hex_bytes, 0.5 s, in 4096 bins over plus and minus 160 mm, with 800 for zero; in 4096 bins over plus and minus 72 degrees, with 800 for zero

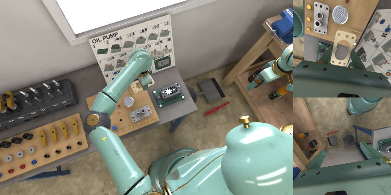R 502 718 336, 0 100 0, -93 0 -38, 110. L -25 805 380, 0 100 0, -46 -1 89, 57. Base. Camera 953, 0 94 35, 100 0 0

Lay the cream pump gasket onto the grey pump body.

8008008008008008000002FB52A8A080980887B8E4800800800
